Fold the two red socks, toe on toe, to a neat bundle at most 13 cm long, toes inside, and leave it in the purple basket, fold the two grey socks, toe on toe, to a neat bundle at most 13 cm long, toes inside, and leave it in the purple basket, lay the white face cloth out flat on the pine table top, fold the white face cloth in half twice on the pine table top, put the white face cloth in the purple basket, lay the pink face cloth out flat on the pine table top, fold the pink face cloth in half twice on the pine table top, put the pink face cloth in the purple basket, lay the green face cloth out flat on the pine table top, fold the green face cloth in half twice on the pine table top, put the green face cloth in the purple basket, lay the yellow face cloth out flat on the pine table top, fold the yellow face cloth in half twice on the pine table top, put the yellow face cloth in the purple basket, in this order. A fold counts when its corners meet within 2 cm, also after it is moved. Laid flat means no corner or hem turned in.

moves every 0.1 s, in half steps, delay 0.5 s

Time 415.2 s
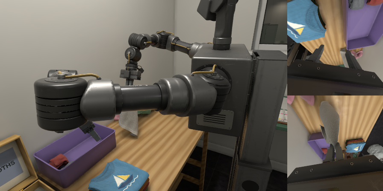C522 R474595492482593467588500453006e529531558 L443611416524589539443480580070e456539334

R512452502500498498500e522454495 L500492492509474480500
R514456503 L502492492509474480500
R510462502500496500500 L500492496507472480500
R508468502 L500494498507474480500
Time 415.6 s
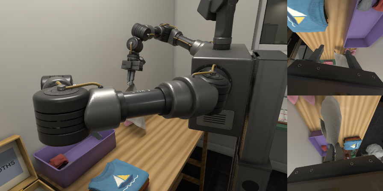C522 R477582492483593467589500454006e533521558 L443609414528583549427485566070e458543328

R504482502 L500496500505484486500
R502492502
hold
R500500500
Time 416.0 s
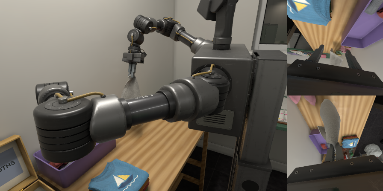C522 R479572493484593466590500456006e537512557 L444608413529575559414493551070e462547321

hold
hold
hold
hold
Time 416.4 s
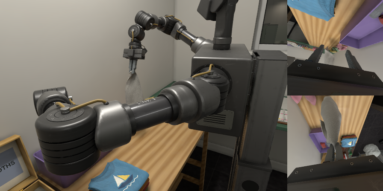C522 R480568493484593466590500457006e539510557 L444607412529571565408500540070e464549318

B498500499
B489500489
B474501473
R510496500 L506496500 B460502456
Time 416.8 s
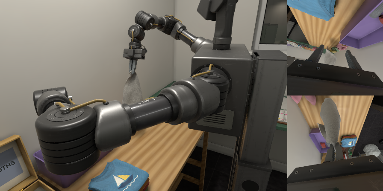C522 R480568493484593466590500457006e539510557 L444607413529571564409500540070e464549318

L514492503 B453502449
B454502452
B463501462
B478501478
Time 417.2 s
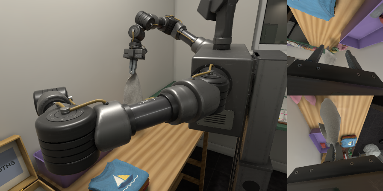C522 R482569493484593466590499456006e542510557 L444607413530571564409501541070e464549318

R482506499500500498506
L488506500
hold
hold
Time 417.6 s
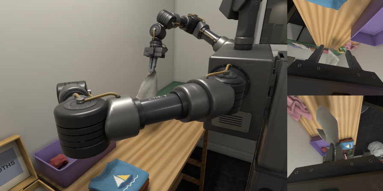C522 R511568499479593469583500444006e577510553 L463606425538571559416500554070e467549328

hold
hold
hold
hold
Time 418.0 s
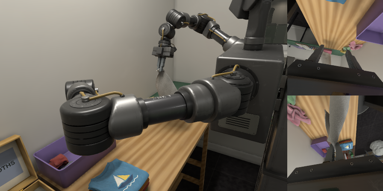C522 R517568499478593470581500441007e587510551 L466607427540571558418500557070e469549330

hold
hold
hold
hold
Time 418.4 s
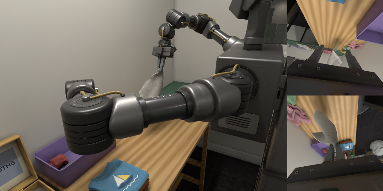C522 R518568499478593470581500441006e587510551 L467606427540571558418500557070e469549330

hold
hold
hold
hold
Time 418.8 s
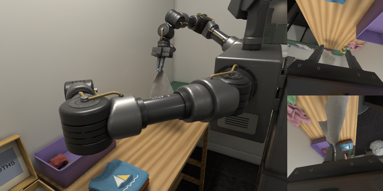C522 R518568499478593470581500441006e587510551 L466607427540571558418500557070e469549330

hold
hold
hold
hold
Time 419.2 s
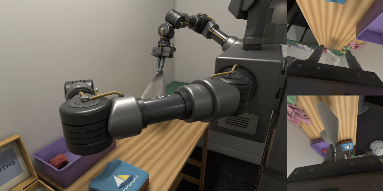C522 R517568499478593470581500441006e587510551 L466607427540571558418500557070e469549330

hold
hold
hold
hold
